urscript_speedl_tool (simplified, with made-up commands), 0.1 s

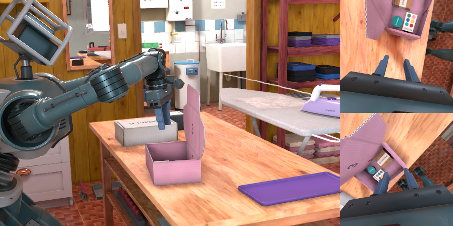R -27 366 1597, 14 99 4, -36 9 -93, 41. L -39 381 1940, 10 96 -25, -98 5 -18, 42. Base. Camera 577, -1 20 98, 100 3 0

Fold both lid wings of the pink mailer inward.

right: speedl(in_tool([0.067, -0.001, -0.011, 0.15, -0.10, 0.69]), a=5)
right: rq_move(160)
left: speedl(in_tool([0.037, -0.027, -0.017, 0.10, -0.01, 0.06]), a=5)
left: rq_move(159)
set_base([0.000, 0.000, 0.00])
